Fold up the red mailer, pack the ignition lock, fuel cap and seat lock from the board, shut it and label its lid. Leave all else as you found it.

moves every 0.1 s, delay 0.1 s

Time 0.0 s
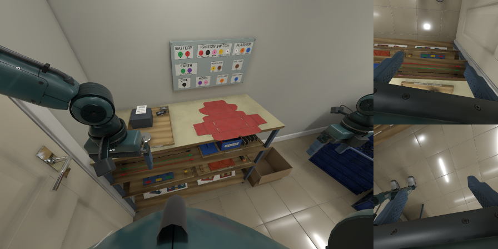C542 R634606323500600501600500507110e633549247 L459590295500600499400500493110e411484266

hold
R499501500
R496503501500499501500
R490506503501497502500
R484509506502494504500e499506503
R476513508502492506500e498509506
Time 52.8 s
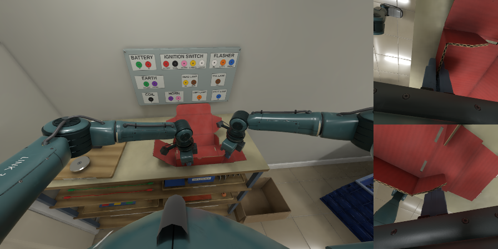C542 R548632337500600500566500575000e605551295 L503636327512599502492499600002e428561301

R483500511500482500500
R481500507500482500500
R480500502500482501500
R480500497500482501500
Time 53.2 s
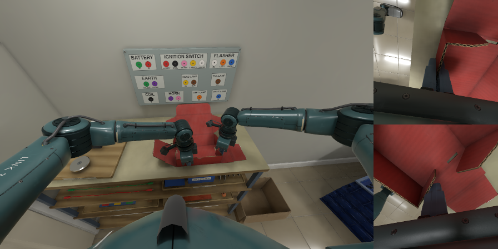C542 R542632341500600500546500589000e599551300 L503636327512599502492499600002e428561301

R481500492500482500500
R487500491501483500500e494496504
R508497498504484500500
R530493505507485500500
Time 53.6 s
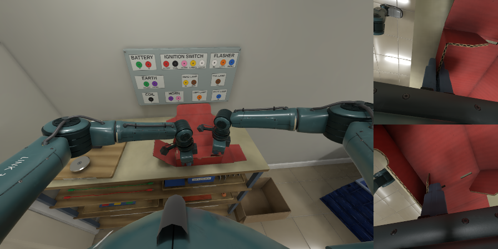C542 R534632338500600501518499598000e595551302 L503636327512599502493499600002e429561301

R536493501511488500500
R531495494515491500500
R526497489517493500500
R523500487518494500500
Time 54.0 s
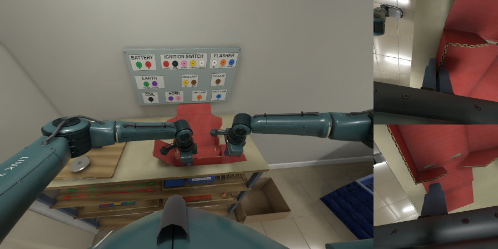C542 R548629337499598520501480598000e608548293 L503636327512599502493499600002e428561301

R521503483518496500500
R518505481519498500500
R517506480519499500500
R516505481519499501500
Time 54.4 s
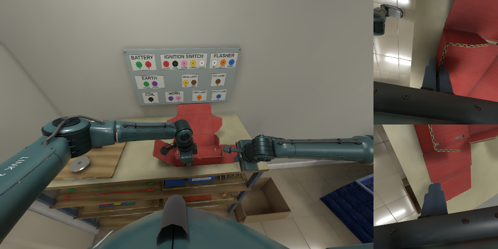C542 R557630329497589546496454589000e620550279 L503636327512599502493499600002e428561301

R513504484516499501500
R510503488512499500500
R506502494507499500500
hold
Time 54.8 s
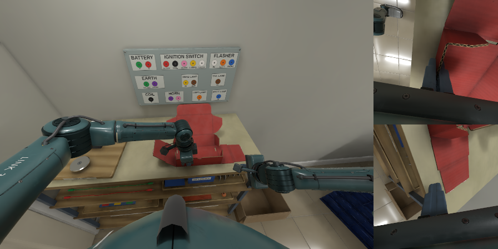C542 R562632323496577563495437577000e626554267 L503636327512599502493499600002e428561301

hold
hold
hold
R500505503 L500491502
R500511507 L500479504
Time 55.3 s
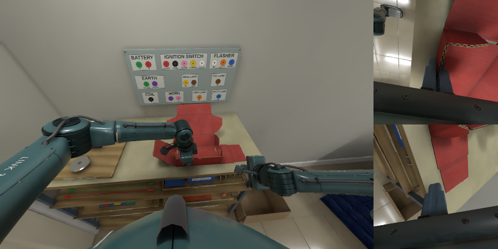C542 R562632323496577564495436577000e627554266 L503636327512599502493499600002e429561301

R499513516 L500474506
R499511524e491503517 L499479505
R498507527e490501518 L499490502503500500500
R498503524e492500514 L500502499507500501500
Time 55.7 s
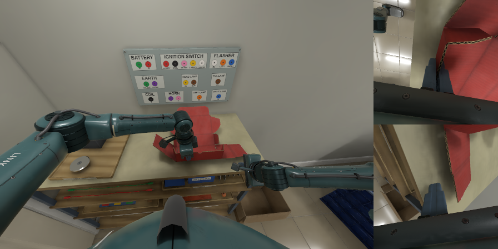C542 R562637329496577564495436577000e624556271 L503627329512599501493499600002e427557302

R499501514e495500508 L500511497512500501500
L500515495515500501500e499499500
L500517494517500502500
L500516494517500502500
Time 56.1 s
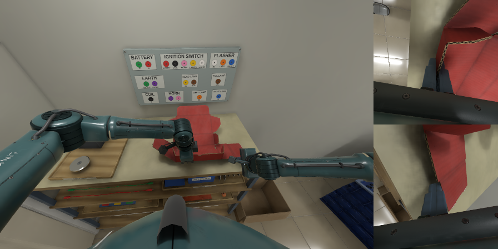C542 R562638336496577564495436577000e622555275 L503629328511598515493486599002e426556301

L500516494517501502500
R499498500 L500515494516501502500
R494492500 L500511495511502501500
R487485500 L500506497505502501500
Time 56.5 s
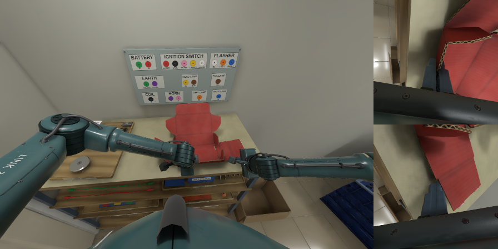C542 R561638335496577564495436577000e622555275 L503636326509590544492457590002e428560301

R480483500 L500506497
R476484500
R474487500
R470492499
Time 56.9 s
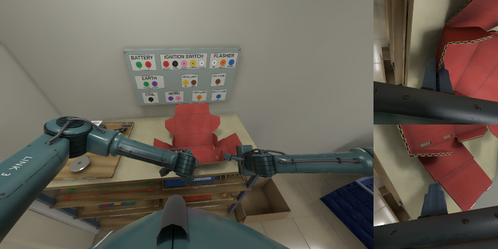C542 R555631335497577564496436576000e620555278 L503637326508586550492451587002e428561301

R469498498
R472499499
R474502499e480506520
R477502499e481504518
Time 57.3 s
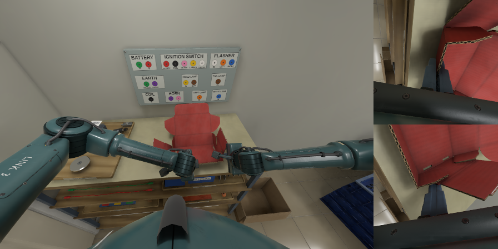C542 R544628335496577564495436576000e614557286 L503637325509586549492451587002e428561301

R484501499
R494499498
R514496492 L502505499
R531492484498499501500 L502505500495502501500
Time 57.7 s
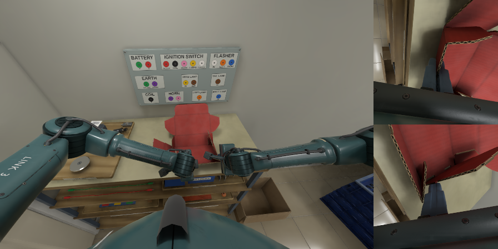C542 R538629334497577564495436576000e609558290 L503637325509586550492451587002e428561301

R527488480495500500500 L501505501489501500500
R511485480491500500500 L500504502483501500500
R500484483488500499500 L499503502480501500500
R496485487487500499500 L499503502480501500500
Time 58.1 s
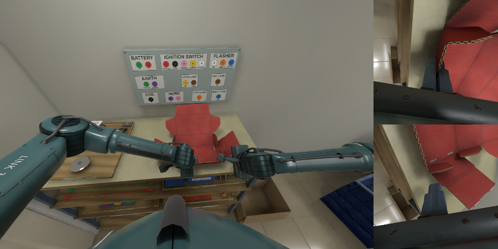C542 R547624327496580560495440580000e618553281 L503636326510590541492459591002e427560301

R493487494486500499500 L500503502481501500500
R489488501485500499500 L500503502482501500500
R489490506486500498500e486485518 L500503501484501500500e506501501
R491492506489500499500 L500503500487500500500
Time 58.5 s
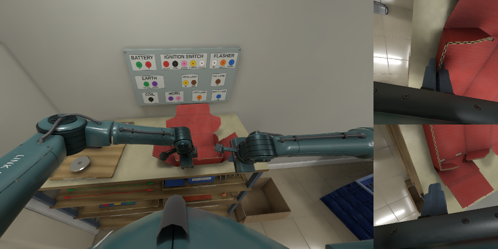C542 R544617323497591541494459591000e617548284 L503636327512598513493488599002e427559301

R495496503494500500500 L500503500492500500500
R498499501
R500500500499500500500
hold
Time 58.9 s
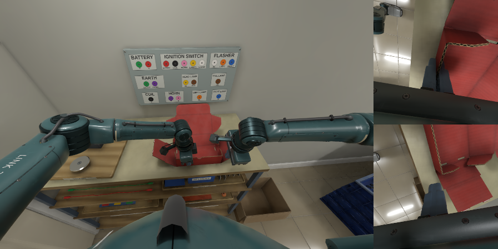C542 R542615324498595531494469595000e613544288 L503636327513599502492499600002e428559301

hold
R499501510497500500540
R499502520494500500540
R498503532490499499540
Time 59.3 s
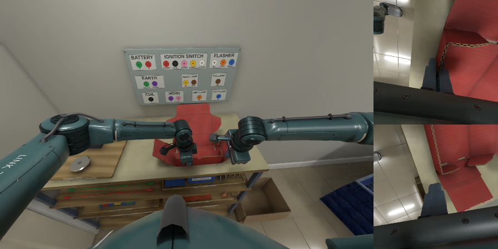C542 R542615326498596529494471596000e612544289 L503636328513599502492499600002e428559302

R497503539487499499540
R496502543485499499540
R497503543485499499540
R498503543486500499540
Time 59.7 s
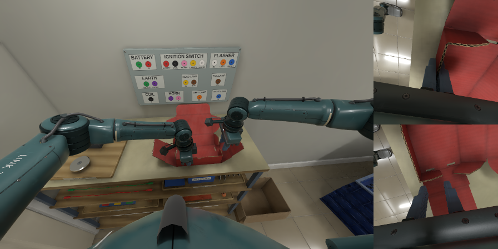C542 R541616339499599514493486599030e603544297 L503636327513599502492499600002e428559301

R499504540487500499500
R499513526493500499500e469507516
R500523509498500499500
R502523501
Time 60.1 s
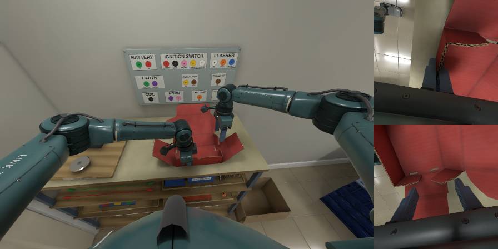C542 R539618357500600493492507599071e588547306 L503636327513599502492499600002e428559301

R502517499
R501507494
R500502486
R501502481
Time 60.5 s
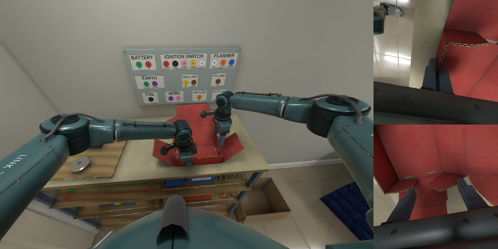C542 R540625356500600494492506599075e588550306 L503636327513599502492499600002e428559301

R501504480
R501506482500500500500
R501509485502500500500
R501510490504500500500
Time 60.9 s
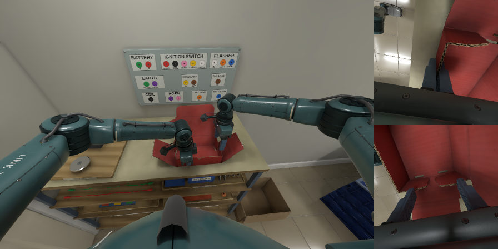C542 R539624350500600496492504600075e593549304 L503636328513599502492499600002e428559302

R501510493504500500500
hold
hold
L500503499498501500511
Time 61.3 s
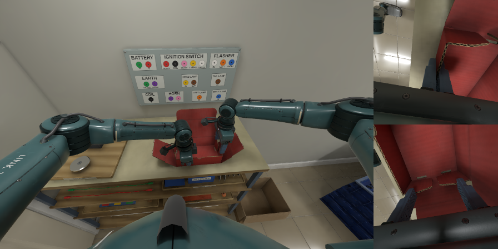C542 R539625347500600503492497600074e596549302 L503636328513599503492498600002e428559302

hold
R501508498
hold
hold
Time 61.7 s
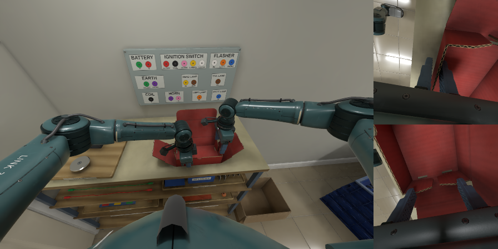C542 R539625347500600502492498600075e596549302 L503637327513599501493500600013e429560302

R501509499500500500500
L501498501
L501486501500500501500
L499473501500499500500
L494463503500496499500
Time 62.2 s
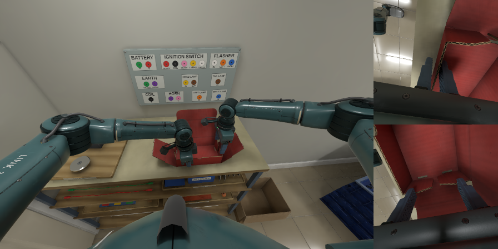C542 R539625347500600502492498600074e596549302 L503634327512599501493500600013e429559302

L489460504500492498500
L483469506501487496500e476482496
L478482508501483495500
L475489509501482495500
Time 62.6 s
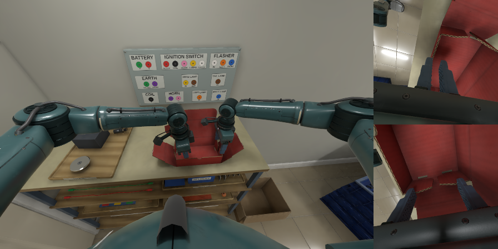C542 R539625347500600502492498600074e596549302 L499619329515599504481499598013e421551301

L475491510501482495500
L476491510501482495500
L475491509501482495500
L475491509501482495500
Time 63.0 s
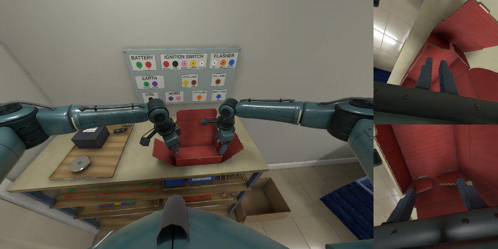C542 R539625347500600502492498600074e596549302 L488614332521597511455500589013e408549297

L476491510501482495500
L476492509500482494500
L477494509500482494500
L479497509499482493500e483499487
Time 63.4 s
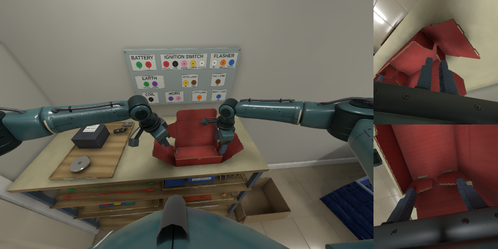C542 R539625347500600502492498600074e596549302 L478610336524595517435503576013e398549290

L481499508499483492500
L482501507498484492500
L483503507497484491500
L484505507497484490500
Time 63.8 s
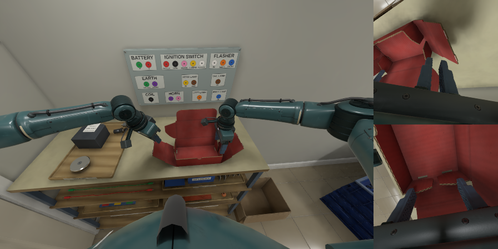C542 R539625347500600502492498600074e596549302 L468609339530592524417513554013e390549284

L485506507497484490500
L486506507497484490500
L485506507497485490500
L485506507497485490500
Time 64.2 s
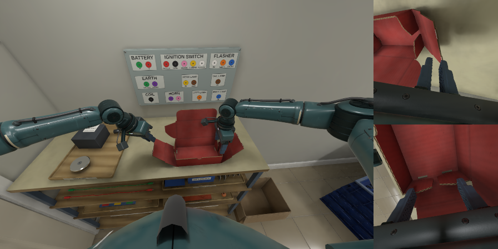C542 R539625347500600502492498600074e596549302 L462611342538588528410528532013e385553278

L485506507497484490500
L486506507497484489500
L486507507497485489500
L488514506498487488500e493506488
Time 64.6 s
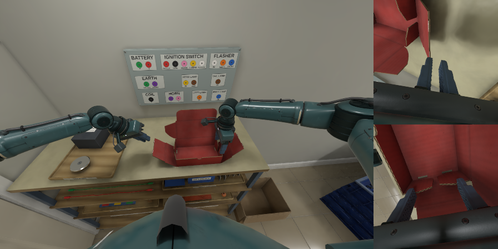C542 R539625347500600502492498600074e596549302 L456613344543584533410542512013e380555272

L492522506498489487500
L504528505499494486500
L514528504501498486500
L519522502501500491500
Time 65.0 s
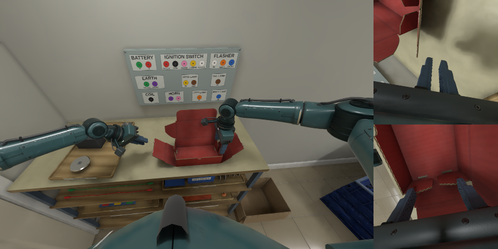C542 R539625347500600502492498600074e596549302 L452620346552577538419558494013e379560268

L519513502
L512505502500500499500
L504502501
L500501501
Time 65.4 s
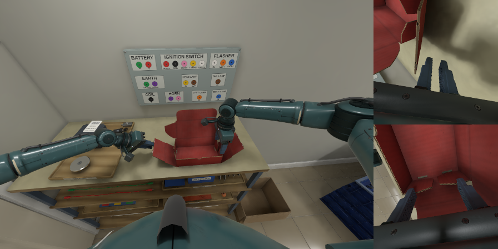C542 R539625347500600502492498600074e596549302 L460627347560570539426567494013e382566270

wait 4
L501501501
hold
L500502501
hold
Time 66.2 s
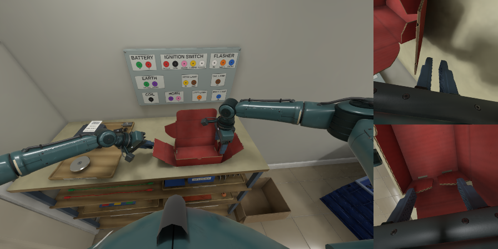C542 R539625347500600502492498600074e596549302 L460627347560570539426567494013e382566270

L500501501
L504497502500500502532
L510490502501499505500
L517483503502498509500
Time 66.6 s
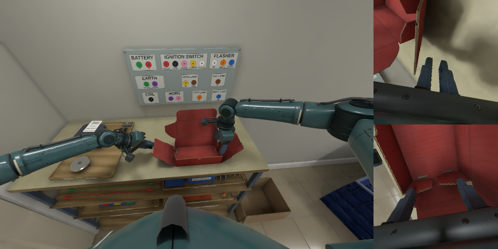C542 R539625347500600502492498600074e596549302 L460627347559570539425566494016e382566271

L525479503502498511500
L530480504502497512500
L534483504502497512500e523490528
L533489504504496508500
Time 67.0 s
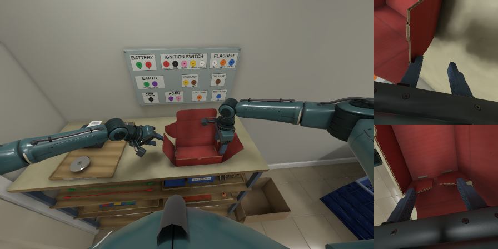C542 R539625347500600502492498600075e596549302 L468620348549576543418557494045e387561278

L530497504507495503500
L525506503509495500500
L520514503509495500500
L516519502509496502500
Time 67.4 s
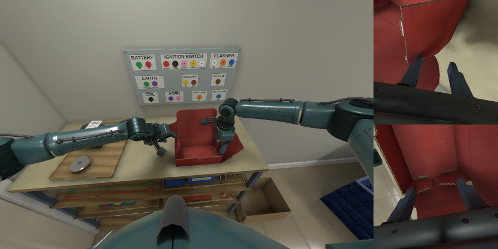C542 R539625347500600502492498600074e596549302 L483617349538575554413549493045e396563286

L512522502508496505500
L508522501508496510500
L504520501507496514500
L501517501506497517500
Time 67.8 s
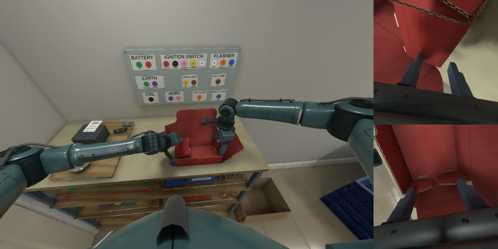C542 R539625347500600502492498600074e596549302 L489623350532570564412546493046e404573287

L499514501504498518500e523502511
L498512500502498519500e523498512
L497512500500499519500e523497512
L495514501498500517500
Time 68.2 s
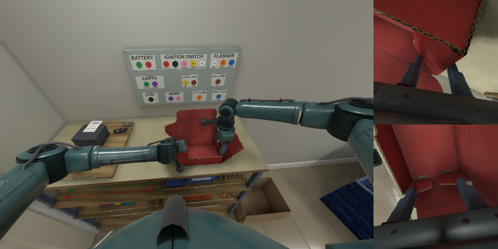C542 R539625347500600502492498600074e596549302 L489629350512569572403524492046e413575292

L491515501498500514500
L491512500499500509500
L495507500499500504500
L499503501
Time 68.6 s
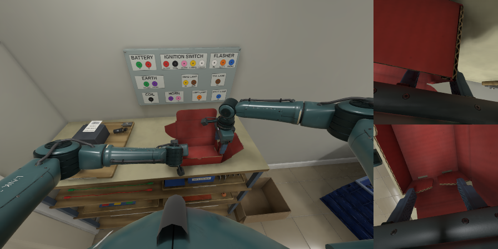C542 R539625347500600502492498600074e596549302 L487634350495570571400501492046e419575294

hold
hold
hold
R501509498500500500495 L500500501500500501460
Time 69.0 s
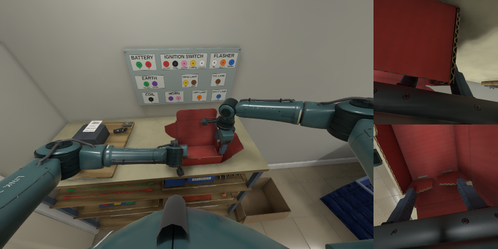C542 R539625347500600502492498600074e596549302 L487635350495570571400501492045e419575294

L499500501500500501460
L499500501500500500460
R502509498 L498500502500499500464
L496500502
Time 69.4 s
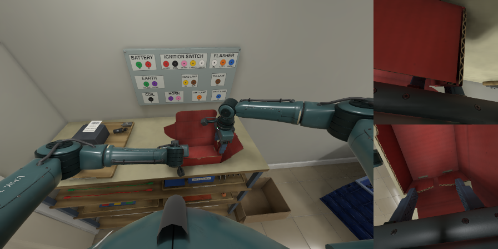C542 R539625347499600501492499600069e596549302 L487634349496571571400501493023e419575294

L495500502
L499500501
L500499501
hold
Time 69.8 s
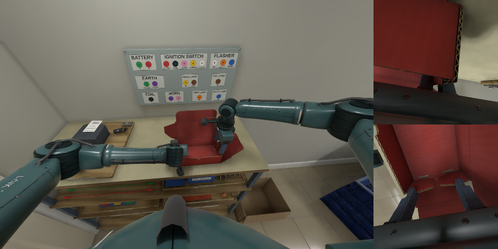C542 R539625346499600501492499600069e596549302 L486634349495570571400501492009e419575294

hold
hold
L500507501500500500507
L499514501
L499517501
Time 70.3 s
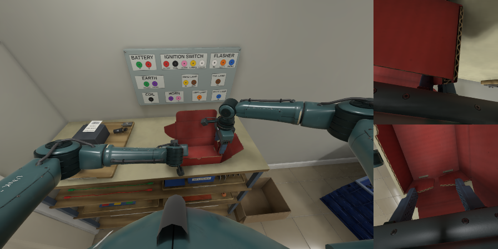C542 R539625347499600501492499600069e596549302 L486634350495570571400501492009e419575294

L499519501499500501507
L499517500
R503506500
R506489500e505489498 L499512501
